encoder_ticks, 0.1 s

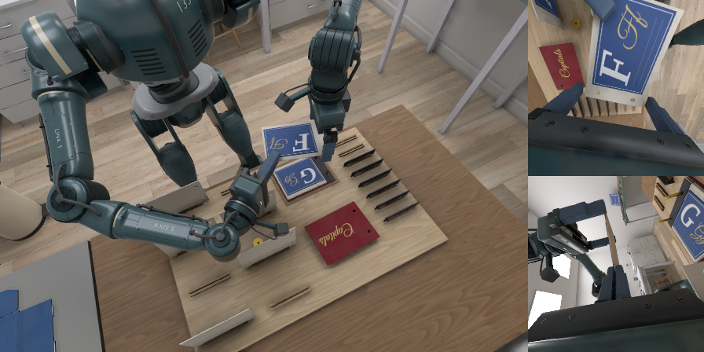R joints 69 23 -78 67 -18 74 -5, 464 40 188, -45 89 -1, 0 0 -100, 3. L joints 117 35 -113 95 111 -81 116, 480 156 193, 1 -1 -100, -88 48 -1, 110. Torso joints 387. Base. Camera 750 -141 700, -45 23 -86, 58 81 -8
2830,2312,1161,2809,1840,2893,1994,3,3377,2441,768,3130,3312,1122,3368,110,387,0,0,2048

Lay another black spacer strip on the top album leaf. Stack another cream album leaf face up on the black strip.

2830,2312,1161,2809,1840,2892,1994,0,3377,2435,771,3136,3313,1124,3380,110,387,0,0,2048
